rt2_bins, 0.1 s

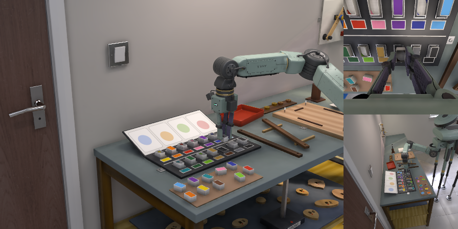R 642 264 64, 0 0 -100, 9 -100 0, 21. Base. Camera -503 1250 685, 78 -52 -34, -56 -83 -1

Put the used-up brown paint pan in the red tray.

0 139 117 128 128 128 130 231 128 128 128
